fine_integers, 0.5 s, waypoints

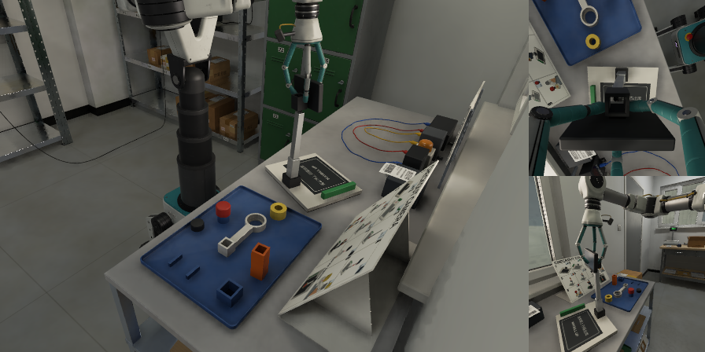R 508 -11 1057, 10 3 -99, -64 77 -4, 33, tips 0 -22 199, 21 12 199, -20 12 198. Base. Camera 995 -804 1407, -50 65 -56, 77 64 6
50765,-1145,105651,-10328,28605,-47,3326,0,-2234,19890,2082,1159,19934,-1977,1159,19844,0,0,0

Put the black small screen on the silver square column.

51219,-844,104511,-10312,28602,-40,1831,0,-1140,19611,758,150,19453,-868,419,19459,-18,0,-2
